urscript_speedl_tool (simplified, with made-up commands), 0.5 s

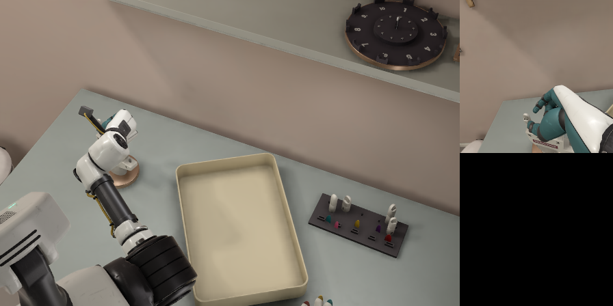R -336 1281 1139, -56 67 50, 64 -3 76, 9, tips 16 30 124, 16 63 125, 6 44 66, -10 42 59, -22 41 53. Base. Camera 2290, -1 78 63, 100 1 0

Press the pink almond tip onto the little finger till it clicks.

speedl(in_tool([-0.162, 0.091, -0.122, -0.09, -0.30, -0.05]), a=5)
rq_move(239)
set_thumb([0.000, 0.000, 0.000])
set_index([0.000, 0.000, 0.000])
set_middle([0.000, -0.001, 0.009])
set_ring([0.000, 0.002, 0.007])
set_little([0.000, -0.001, 0.010])
set_base([0.000, 0.000, 0.000])
